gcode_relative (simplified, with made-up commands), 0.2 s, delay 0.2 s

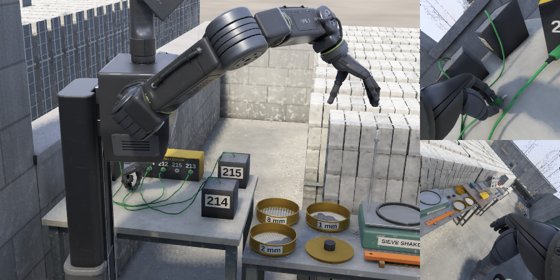R 560 -96 537, 0 0 -100, 100 0 0, 81, tips 13 -10 103, 18 89 104, 3 90 105, -11 90 102, -24 88 86. L -84 531 23, 0 0 -100, 98 -18 0, 8, tips 12 -27 105, 20 -47 106, 6 -48 105, -8 -34 49, -18 -35 44. Base. Camera 264 -1375 867, -3 95 -32, 100 3 1

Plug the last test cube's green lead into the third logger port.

T1 G91 G1 X0.2 Y-0.7 Z-0.1
T2 G91 G1 X43.0 Y13.6 Z7.0 A0.0 B0.0 C0.0 S0.0
